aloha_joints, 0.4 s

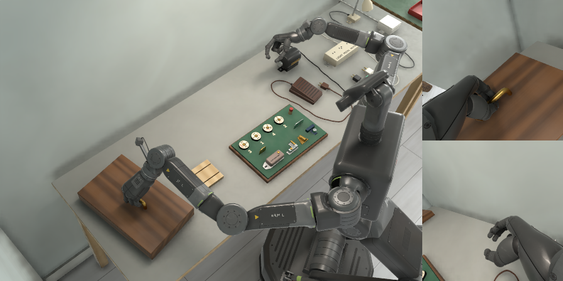R joints 105 95 -91 100 120 -46 23, 483 -419 182, 15 70 -70, 98 -21 0, 25, tips 15 27 124, 24 67 126, 7 66 125, -10 40 66, -21 39 59. L joints 84 29 -59 55 30 -89 81, 712 358 80, 10 -5 -99, -46 -89 0, 0, tips 17 -43 123, 21 -55 126, 5 -49 122, -12 -46 121, -27 -51 109. Torso joints 191. Base. Camera 191 958 1406, 23 -56 -80, -91 -41 3
[1.472, 0.505, -1.026, 0.953, 0.518, -1.560, 1.420, 0.00, 0.017, -0.043, 0.123, 0.021, -0.055, 0.126, 0.005, -0.049, 0.122, -0.012, -0.046, 0.121, -0.027, -0.051, 0.109, 1.828, 1.655, -1.585, 1.752, 2.098, -0.807, 0.393, 0.26, 0.015, 0.027, 0.124, 0.024, 0.067, 0.126, 0.007, 0.066, 0.125, -0.010, 0.040, 0.066, -0.021, 0.039, 0.059, 0.191, 0.000, 0.000, 0.000]

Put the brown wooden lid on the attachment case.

[1.476, 0.503, -1.025, 0.951, 0.517, -1.564, 1.417, 0.00, 0.018, -0.072, 0.107, 0.019, -0.031, 0.114, 0.005, -0.047, 0.122, -0.012, -0.045, 0.120, -0.027, -0.049, 0.108, 1.827, 1.656, -1.586, 1.752, 2.099, -0.806, 0.392, 0.26, 0.016, 0.027, 0.124, 0.024, 0.066, 0.126, 0.007, 0.066, 0.125, -0.010, 0.040, 0.065, -0.021, 0.039, 0.060, 0.192, 0.000, 0.000, 0.000]
